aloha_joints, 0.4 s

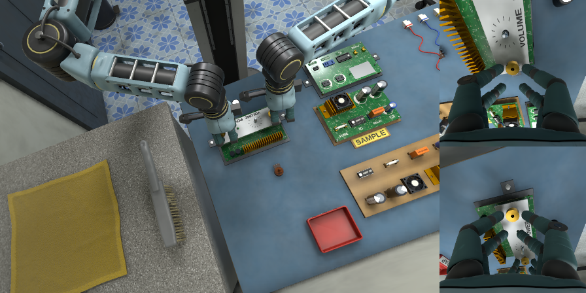R joints 84 29 -94 96 -95 80 72, 466 -57 55, 1 8 -100, -100 8 0, 27, tips 18 -21 131, 19 22 131, -19 15 129, -19 -16 129. L joints 77 31 -86 102 -103 93 -114, 445 91 55, 0 8 -100, -100 8 0, 27, tips 19 22 131, 19 -22 131, -19 -19 130, -19 19 130. Torso joints 712. Base. Camera 731 -40 660, -35 -7 -93, 19 97 -14
[1.343, 0.533, -1.509, 1.773, -1.806, 1.629, -1.983, 0.25, 0.019, 0.022, 0.131, 0.019, -0.022, 0.131, -0.019, -0.019, 0.130, -0.019, 0.019, 0.130, 1.461, 0.502, -1.634, 1.679, -1.657, 1.390, 1.260, 0.24, 0.018, -0.021, 0.131, 0.019, 0.022, 0.131, -0.019, 0.015, 0.129, -0.019, -0.016, 0.129, 0.712, 0.000, 0.000, 0.000]

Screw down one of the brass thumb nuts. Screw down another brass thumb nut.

[1.270, 0.528, -1.426, 1.775, -1.779, 1.674, -0.935, 0.25, 0.019, 0.022, 0.131, 0.019, -0.023, 0.131, -0.019, -0.021, 0.131, -0.019, 0.022, 0.131, 1.467, 0.503, -1.641, 1.678, -1.598, 1.445, 0.194, 0.25, 0.018, -0.021, 0.131, 0.019, 0.022, 0.131, -0.019, 0.022, 0.131, -0.019, -0.022, 0.131, 0.712, 0.000, 0.000, 0.000]
